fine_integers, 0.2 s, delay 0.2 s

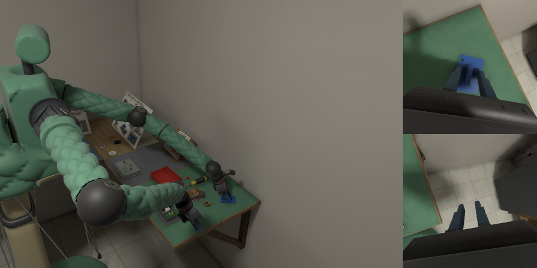R 470 -651 175, 32 -33 -89, -7 -94 32, 25. L 839 -442 21, 36 -30 -88, -63 -78 0, 38. Base. Camera -128 -1397 1177, 54 68 -49, 80 -60 4
46967,-65104,17542,27635,-206,4692,2468,83910,-44214,2080,27349,-9679,6808,3802,0,0,0

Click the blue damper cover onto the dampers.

46965,-65081,17562,27635,-205,4693,2418,83940,-44213,2013,27370,-9683,6750,2,7,12,-3
